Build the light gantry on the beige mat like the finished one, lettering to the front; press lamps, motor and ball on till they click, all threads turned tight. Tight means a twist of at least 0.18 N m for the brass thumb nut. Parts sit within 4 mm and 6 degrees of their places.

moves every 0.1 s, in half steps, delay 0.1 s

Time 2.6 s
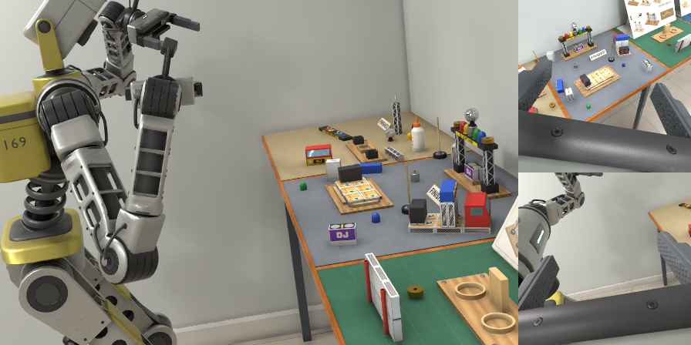C516 R446545578490508599599509510110e425608520 L450529661583531454446526420110e388557739

hold
L502500501499500502500
L512502507496496505500
L530504517489490512500
L551508528483482520500e519496494
L570518540480476527500e521494496
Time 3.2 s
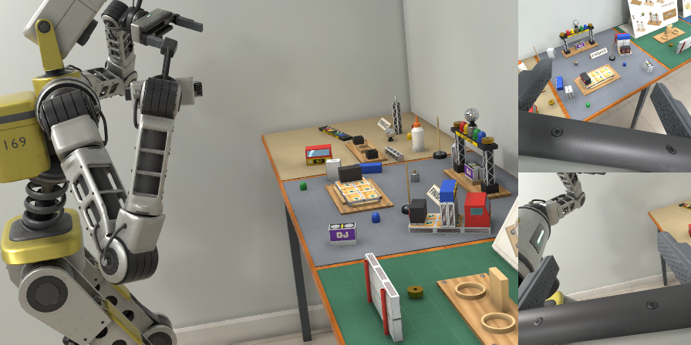C516 R446545578490508599599509510110e425608520 L453529662583533456448521417110e389557739

L585532551475468534500e525496494
L595548561474460538500e534496488
L602564571476452542500e538490486
L603580579479444544500e538484486
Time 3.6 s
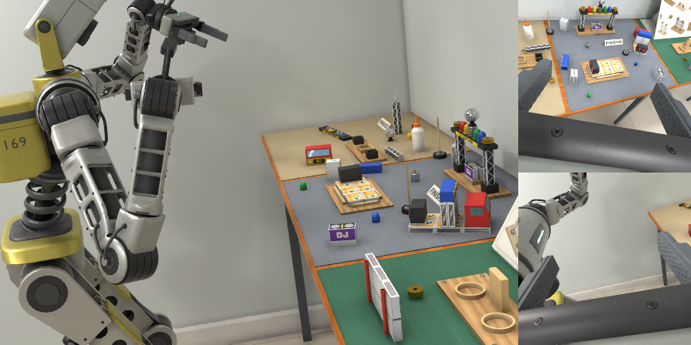C516 R446545578490508599599509510110e425608520 L471536673582547468467494406110e395556737

L595594586484438545500e539484484
L582602594489434542500e543486479
L566604602496432539500e540484480
L548598606503432532500e533482482
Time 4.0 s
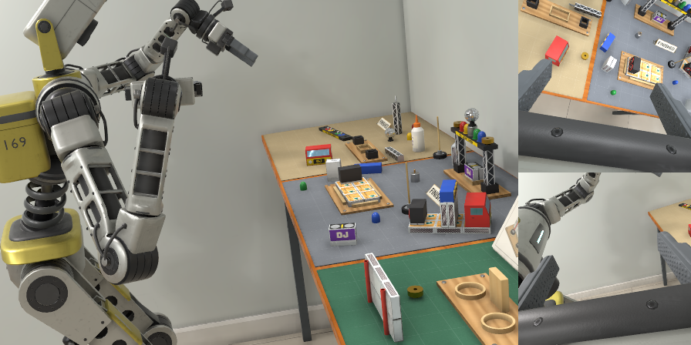C516 R446545578490508599599509510110e425608520 L491555691571570495515478404110e404553733

L532584604510436527500e530484483
Re496500502 L517568598512442521500e528484483
L507550588514448515500e522486484
L501534573514458511500e517492488
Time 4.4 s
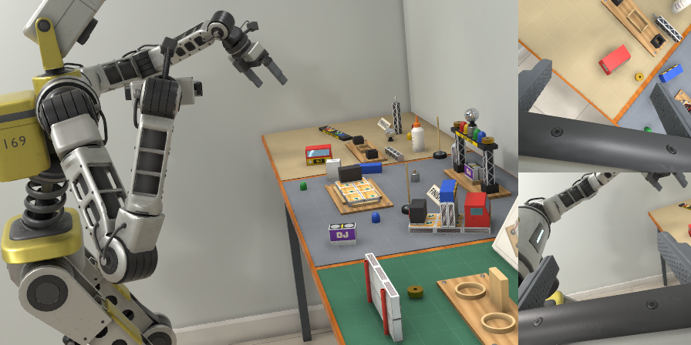C516 R446545578490508599599509510110e425608520 L499572711552582524557488418110e410550729

L498518553511470506500e512492491
L497510530508484503500e506494495
L498504513504494501500e504498498
hold
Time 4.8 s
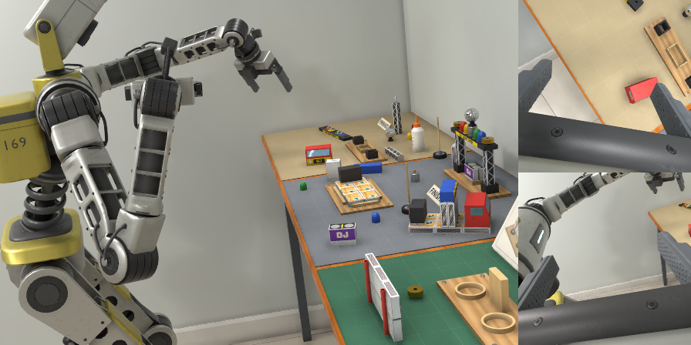C516 R446545578490508599599509510110e425608520 L499579725536582544578500437110e413548727

hold
hold
R512510497493502500464 L495502486500500500460
R526524495487502498500 L487504470500500500460
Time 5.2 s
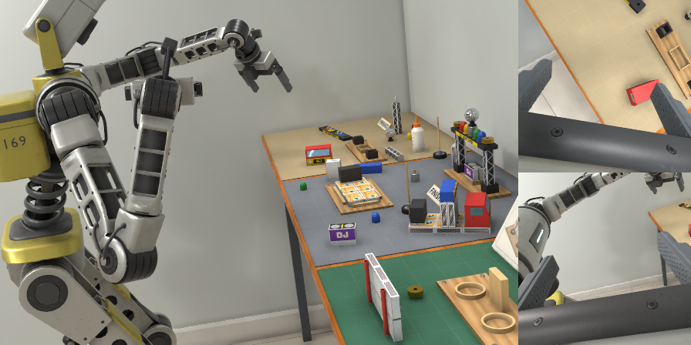C516 R446545578490508599599509510110e425608520 L499579726536582545578500438110e413548727

R548542489480504497500 L478508446500500500460
R568558486474506495500 L471512426500500500480
R580570483471506496500 L464516411
R587574480470506497500e499466457 L461518406
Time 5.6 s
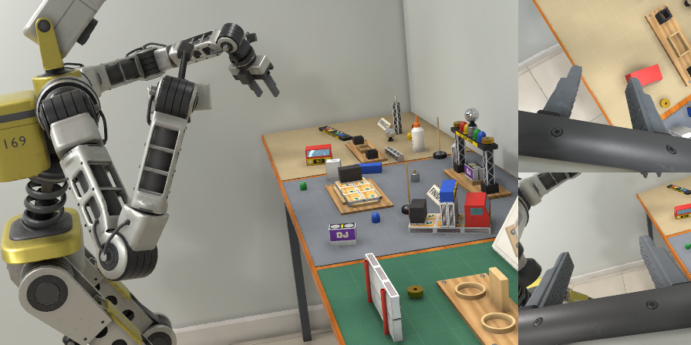C516 R453552576492519598599508506074e426605517 L495581717536582545578500438050e414549727

R587574480470508497500e500460453 L460520403
R586574479468508496500e502478474 L462522404e527494478
R588574479468508496500e522468481 L463526410e526472475
R588574479470506497500 L467528420e526458472
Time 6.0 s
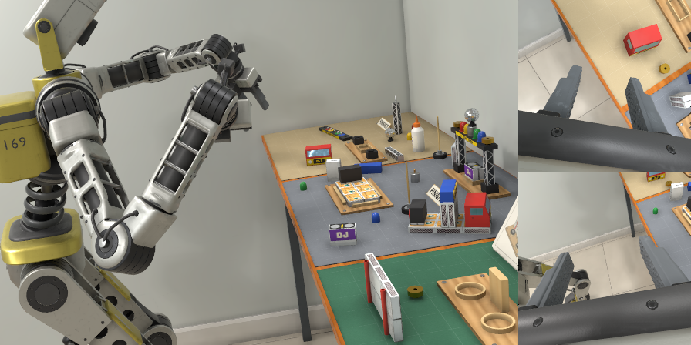C516 R474570572498543590600506500074e427599510 L486585694536582545578500438050e419550723

R587574477470508497500 L478528446e520468477
R587574477470508497500 L489522472e510490490
R586572479468508499500 L494514491e505502496
R587574480470508500500 Le501500498
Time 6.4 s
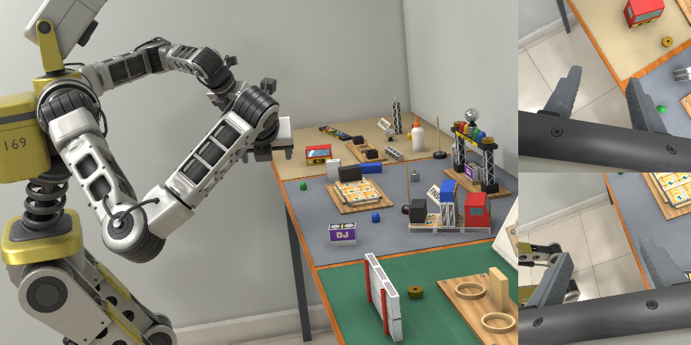C516 R493586567502563578600504494074e434592508 L481591682536582545578500438050e423544718

R587576477470508500500
R584576478468508499500
R580572480470508497500 L500498500
R570568483471506498500
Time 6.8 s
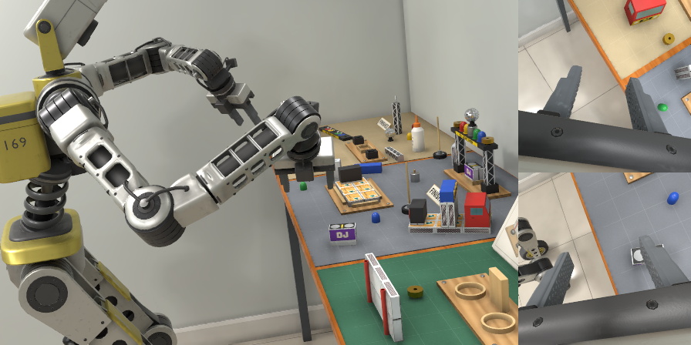C516 R509601562504577564599503489074e444587512 L480592681536582545578500438050e423544718

R550552487477506500500
R529534492483504500500
R512518497490502500500
R504506501496502499500
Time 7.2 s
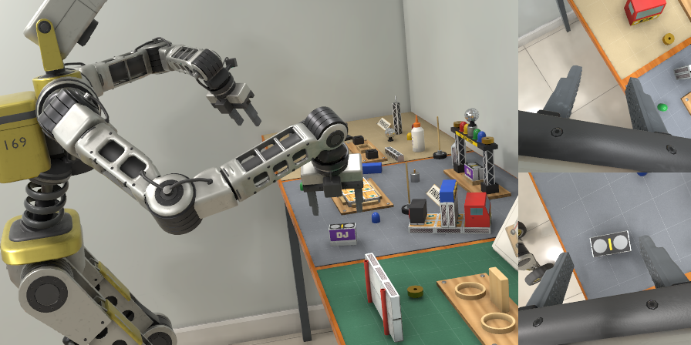C516 R522614559506588547599501485074e451586518 L480591681536582545578500438050e423544718

hold
hold
R500506503
R501516506501502498500
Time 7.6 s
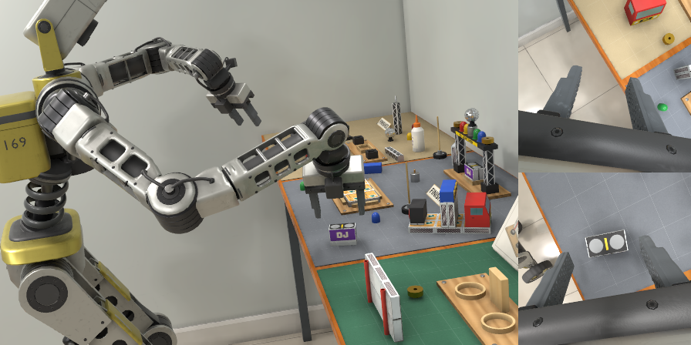C516 R522616558507589544599500484074e451586518 L480591681536582545578500438050e423544718

R503530510500504500500
R503536512
R503538512
R503534510
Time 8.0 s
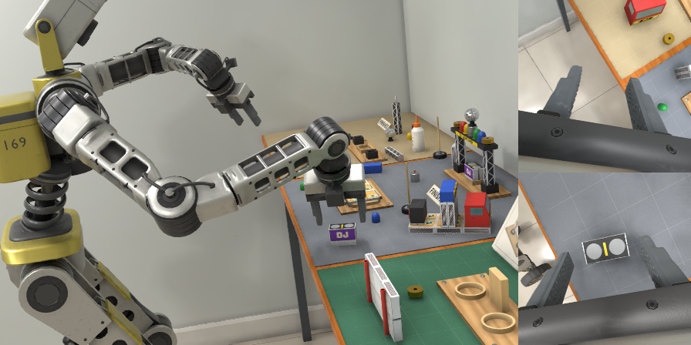C516 R523621560508589544598500483074e450588519 L480591681536582545578500438050e423544718

R501528508e496516512
R501520506
R500510503
hold
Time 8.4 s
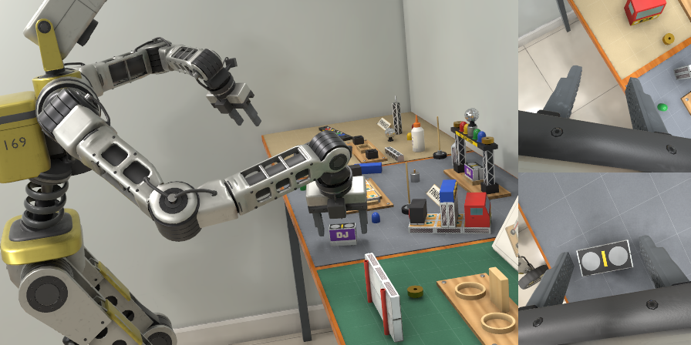C516 R523627562508589544598500483074e450591521 L480591681536582545578500438050e423544718

hold
R500500500500500500476
hold
hold
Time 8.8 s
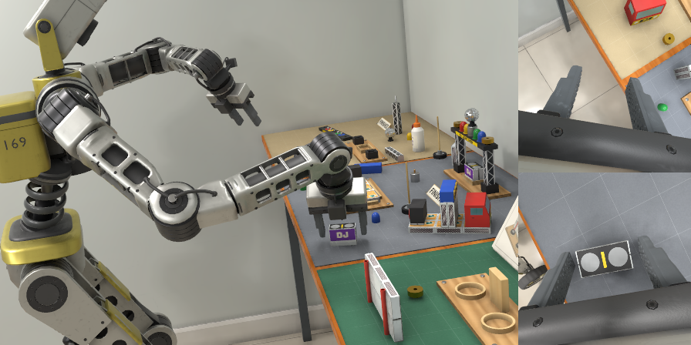C516 R523628562508589544598500483071e450591522 L480591681536582545578500438050e423544718

hold
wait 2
R500488500
R498472503
R494454518501502498500
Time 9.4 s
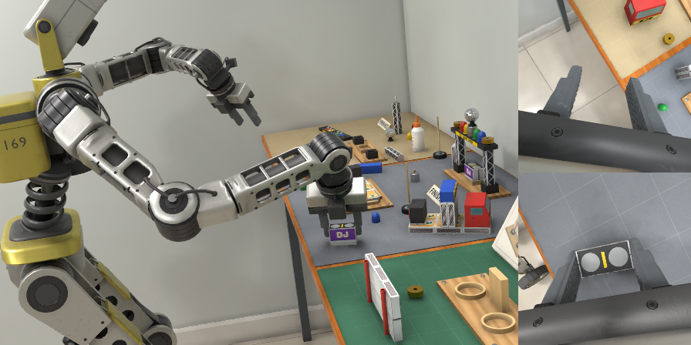C516 R523627562508589544598500483051e450591521 L480591681536582545578500438050e423544718

R488442533500504500500
R479438554500506500500
R473442572500508500500
R469448582502508501500
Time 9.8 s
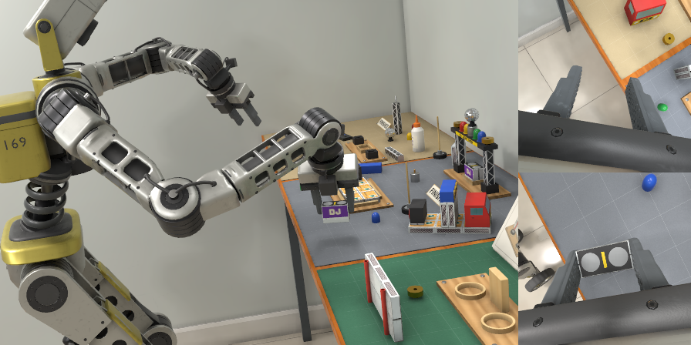C516 R521617567509589544598500480051e451589521 L480591681536582545578500438050e423544718

R469452584502508501500e518508533
R469456584500508500500e520508540
R469458584500510500500e522504544
R468458586500510500500e527498545
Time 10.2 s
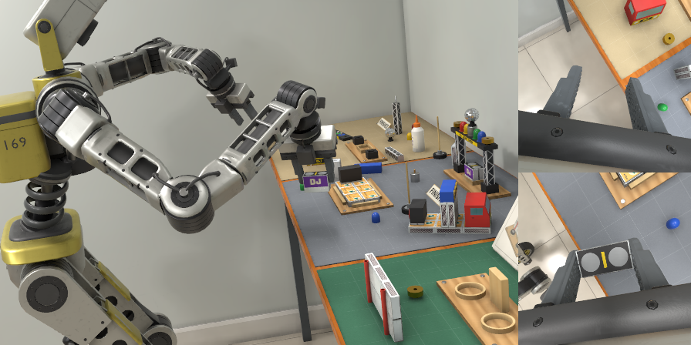C516 R514605587512589544596500473051e455590528 L480591681536582545578500438050e423544718

R467460588502508501500e530484537
R467462588502508501500e532480541
R468464586500508500500e531478546
R469472584500508500500e529476544
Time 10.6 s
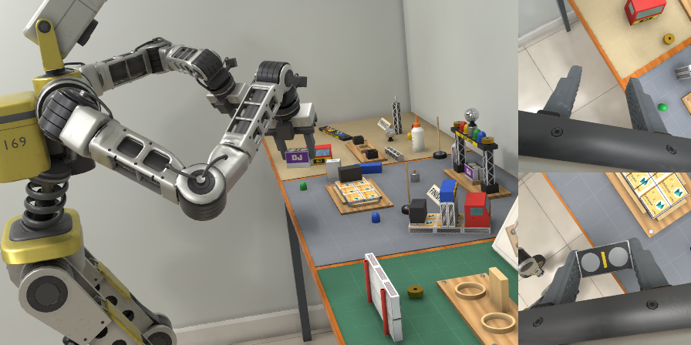C516 R507596606515589543594500467051e461587537 L480591681536582545578500438050e423544718

R472480574500508500500
R481492553502506501500
R489502532502506501500
R495504514
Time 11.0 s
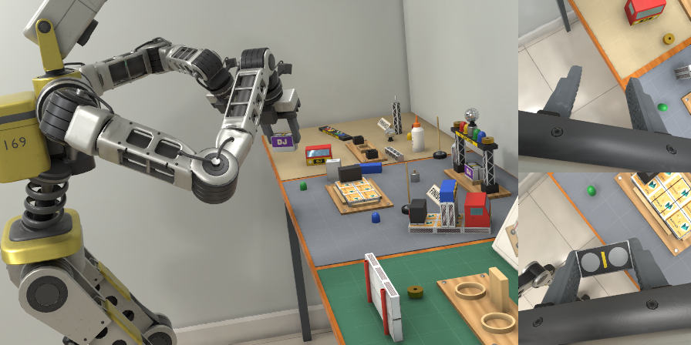C516 R501591621517589542592500462051e466584546 L480591681536582545578500438050e423544718

hold
hold
hold
B502500503
B508500510
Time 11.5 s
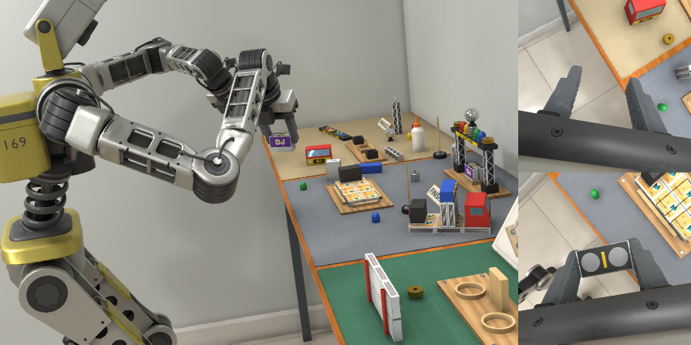C516 R500592624518589542592500460051e466584547 L480591681536582545578500438050e423544718

B516500521
R502502504 B525501532
B534501542
L500502503 B541502551
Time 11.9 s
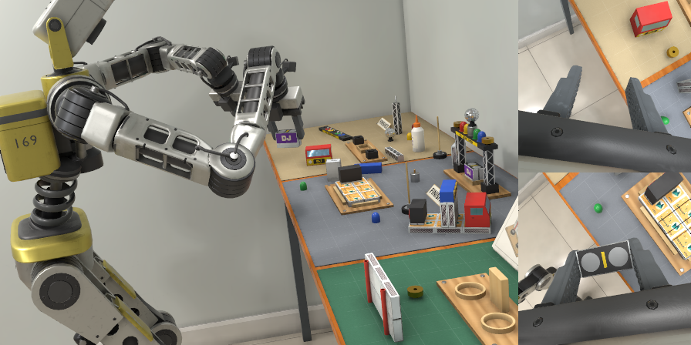C516 R505592633515589543594500465051e475585555 L482591689533582547582500442050e423544723

B547503560
B552503567
R500500503 B556503572
R500500503500498500500 L499500502 B559504575
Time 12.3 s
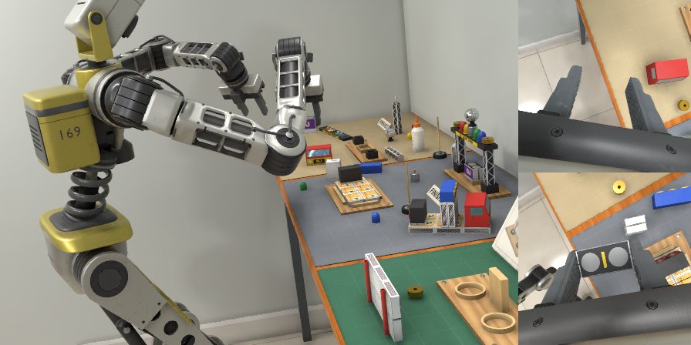C516 R518592663508589545598500482051e502584581 L485591715524582552591500458050e421544737

R499500502 L499500502 B561505578
B562505579
B561504578
B559504575
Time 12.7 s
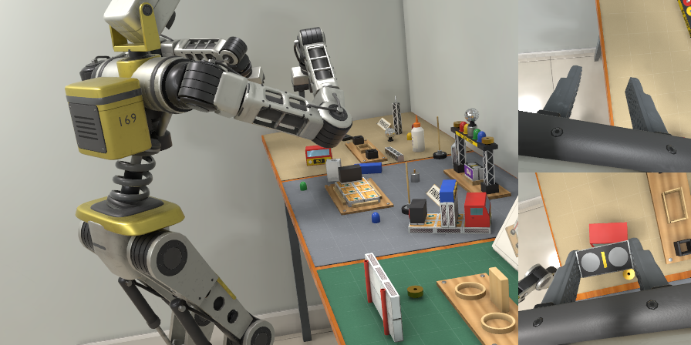C516 R526592707497589545600500507051e530584623 L482592749511582556598500480050e414544756

B556504571
B551503565
B545503558
B539502550
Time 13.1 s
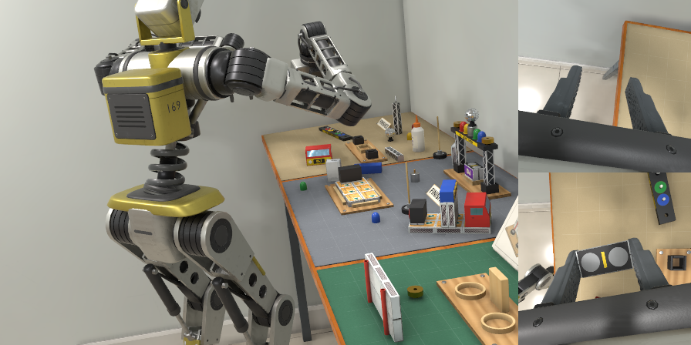C516 R524592747487589543596501528051e546584666 L472592779499582557600500502050e404544771

B532501541
R501498498 L501500498 B524500531
R502498497501502498500 B516500520
B507500509
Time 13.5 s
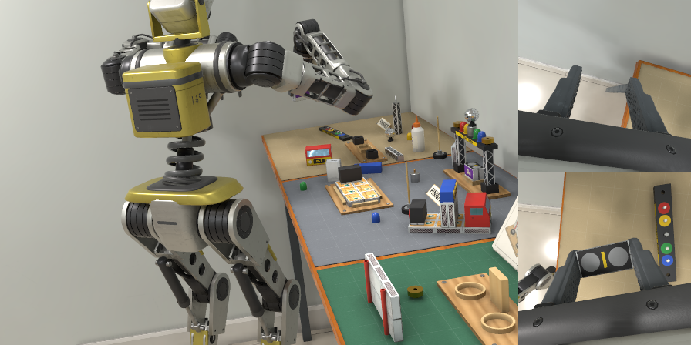C516 R519592771481589541592501540051e551584693 L463592795492582557599500515050e397544778

L501498498 B501500499
B499500489
R501500498 B500500479
R503502500 L502500501 B501500469
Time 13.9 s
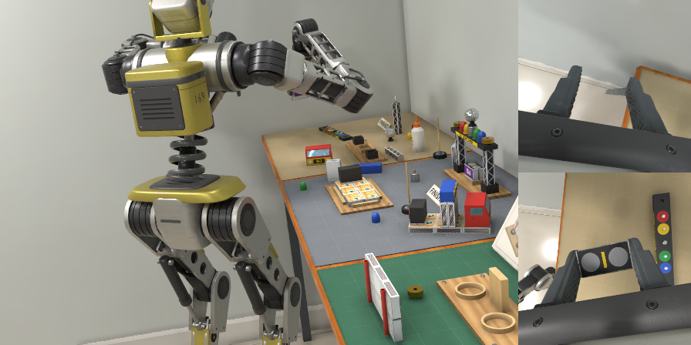C516 R519592772482589542592500540051e552584695 L464591796491582557599500515050e398544780

L503500500 B501500461
R501500498 B500500453
B500500445
R501500498 B500500438
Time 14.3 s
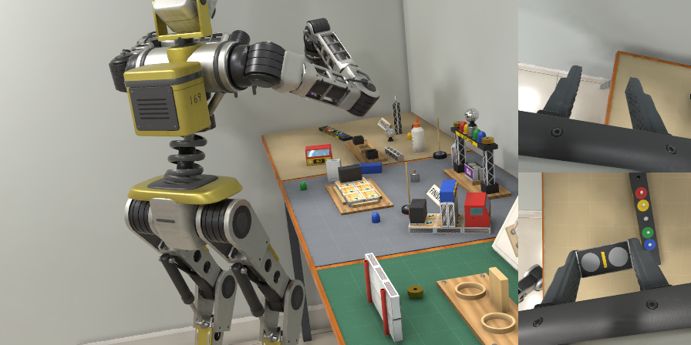C516 R531592762487589543596500529051e554584682 L478591793498582557600500503050e411544784

B500500433
L503500500 B500500428
B500500424
B500500421
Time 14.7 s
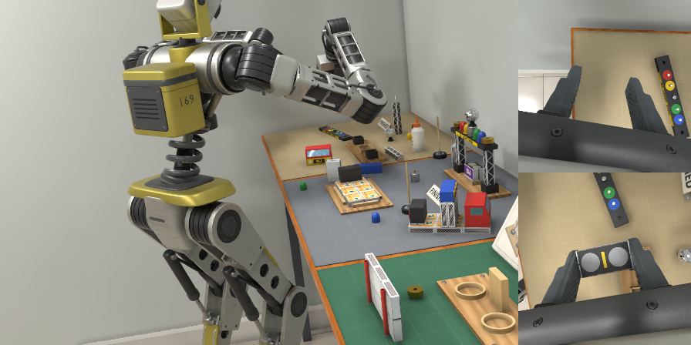C516 R548592743496589545600500509051e554584659 L503591784509582557599500483050e435544788

B500500420
B500500419
B500500420
B500500421
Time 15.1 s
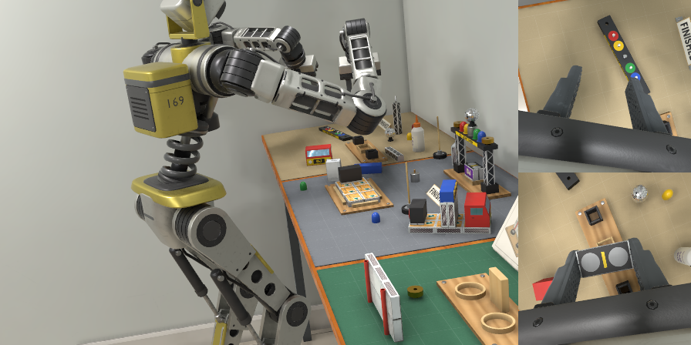C516 R562592715507589545599500485051e548584632 L528591766523582553592500460050e464544786

B500500424
B500500428
B500500434
L499500502 B500500440
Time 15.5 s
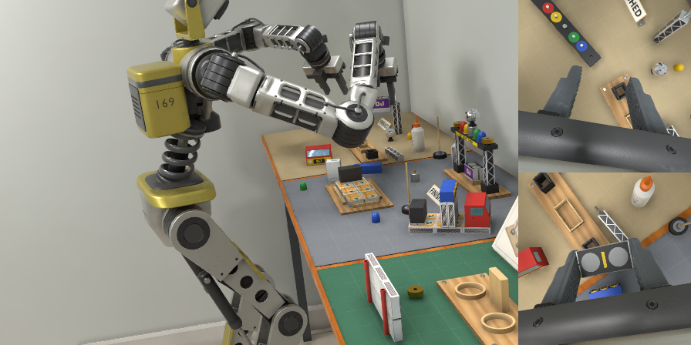C516 R570592686517589542593500463051e537585609 L548591743534582546580500440050e490544778

B500500446
B500500453
B500500462
L499500502 B500500471
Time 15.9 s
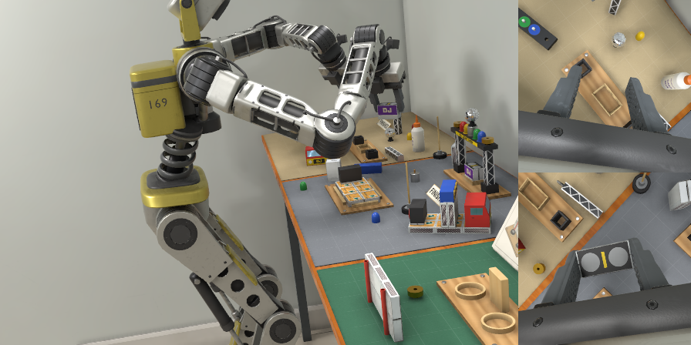C516 R571592664524589539585500448051e525585594 L559591724541582540569500428050e507544769

B500500480
R500500503 B500500490
L499500502
hold
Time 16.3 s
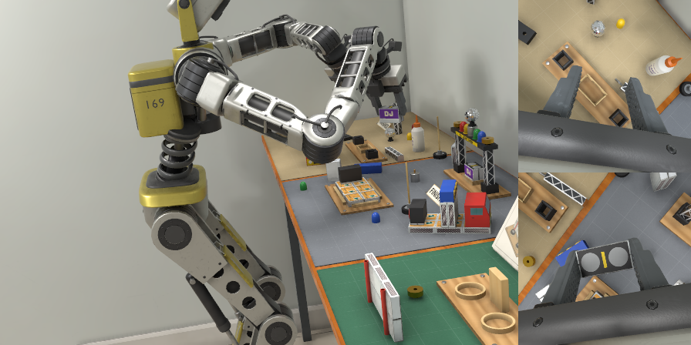C516 R570592656526589537582500442051e520584589 L562591717544582537564500423050e514544765

hold
hold
R499504512500512500500 L504488505500500500497
R494510528500524500500 L509478514
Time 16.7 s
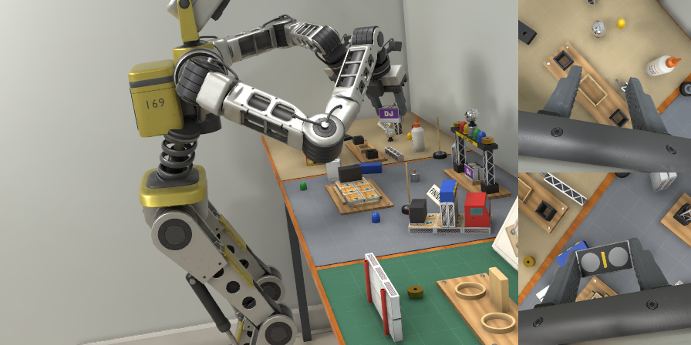C516 R570592657526589537582500442051e520584589 L562591717544582537564500423050e513544765

R487518550500528500500 L527478538
R483524570500530500500 L545486561500500500497
R479528584500530500500e515502556 L555498576
R477530588500528500500e521486553 L561508583500502500497
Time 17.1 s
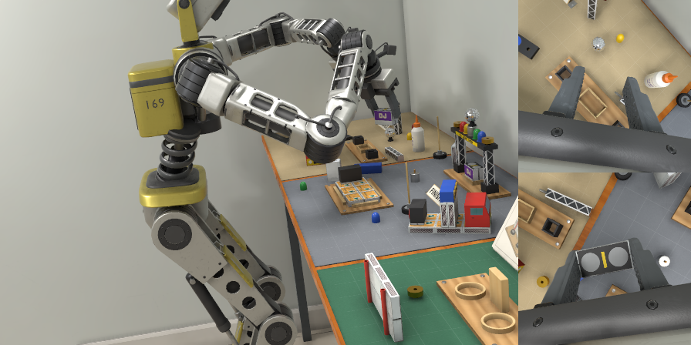C516 R568596667533589531569500427051e522587597 L567587725544582537564500423044e511542769

R477530588500528500500e521482558 L561518583
R477532588500530500500e520480567 L559524581
R477532588500530500500e517476570 L557530575
R477532588502530501500e513474577 L550532567
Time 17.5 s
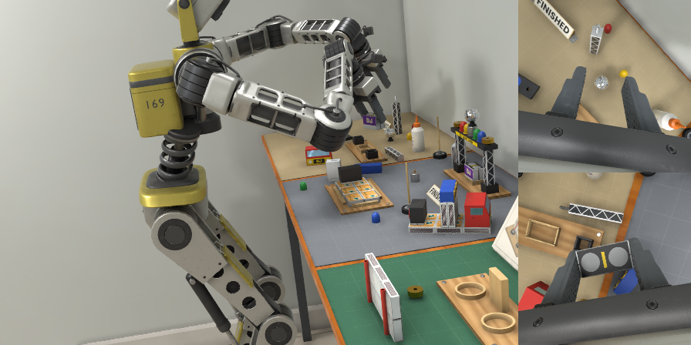C516 R563602686539589522551499414051e526583610 L581591743544582537564500423041e506545775

R475534586502530501500e506474582 L534530545
R477536585500528500500e497482588 L518524523
R477538580500528500500e493480587 L505516506
R479538572502528501500e489478582 L502506501
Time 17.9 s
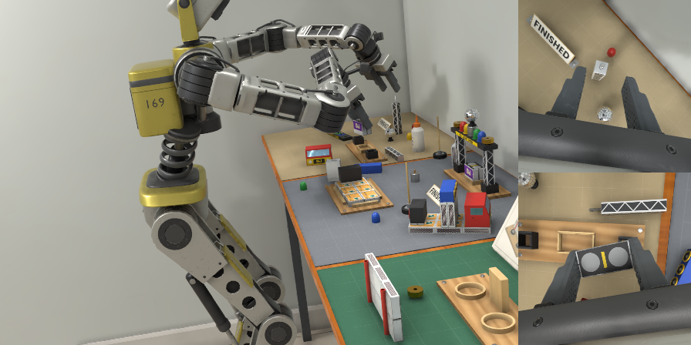C516 R558610705543589513531499405051e528578628 L588597753544582537564500423041e506548776

R487532548503530500500e489480562
R492524524501528498500e486494542
R497514508500516500500e492498521
R498506503
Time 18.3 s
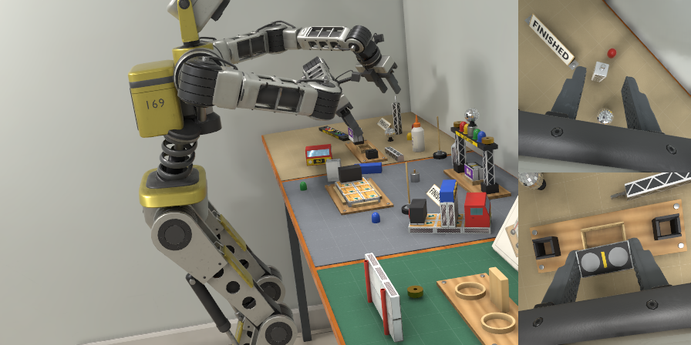C516 R555617716545589504509500400051e525575642 L588598753544582537564500423041e506548776

hold
hold
R507500500 L502510504494502505500
R517502500 L505522506489502512500
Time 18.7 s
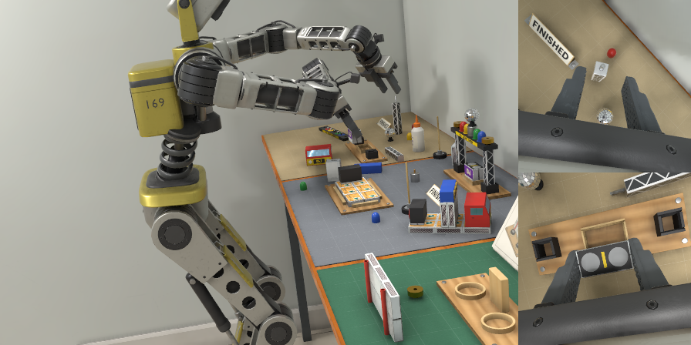C516 R554618716545589503507500400051e525574643 L588598753544582537564500423041e506548776

R528508503 L509536512489502514500
R532514504 L512544511490504513500
R522518501 L512544511494504508500
R507520500 L511540508
